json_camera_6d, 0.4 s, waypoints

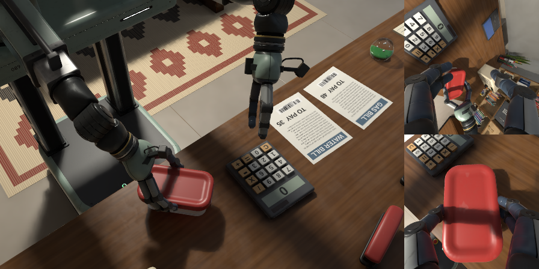R -65 117 913, 59 57 57, -17 78 -61, 91, tips 0 -55 145, 12 53 147, -12 53 147. L 117 -18 805, -7 97 23, -2 23 -97, 70, tips 0 44 146, 12 -43 146, -12 -43 147. Camera 859, -1 -61 -79
{"right": {"position": [-0.065, 0.117, 0.913], "rotation": [0.791, -0.262, -0.553, -0.168, 0.776, -0.608], "gripper": 0.091, "thumb": [0.000, -0.055, 0.145], "index": [0.012, 0.053, 0.147], "middle": [-0.012, 0.053, 0.147]}, "left": {"position": [0.117, -0.018, 0.805], "rotation": [0.997, 0.074, -0.004, -0.021, 0.227, -0.974], "gripper": 0.070, "thumb": [0.000, 0.044, 0.146], "index": [0.012, -0.043, 0.146], "middle": [-0.012, -0.043, 0.147]}}

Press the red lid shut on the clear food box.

{"right": {"position": [-0.066, 0.122, 0.921], "rotation": [0.791, -0.260, -0.554, -0.169, 0.777, -0.607], "gripper": 0.076, "thumb": [0.000, -0.021, 0.142], "index": [0.012, 0.026, 0.145], "middle": [-0.012, 0.025, 0.145]}, "left": {"position": [0.117, -0.018, 0.805], "rotation": [0.997, 0.074, -0.004, -0.021, 0.227, -0.974], "gripper": 0.070, "thumb": [0.000, 0.044, 0.146], "index": [0.012, -0.043, 0.147], "middle": [-0.012, -0.043, 0.147]}}
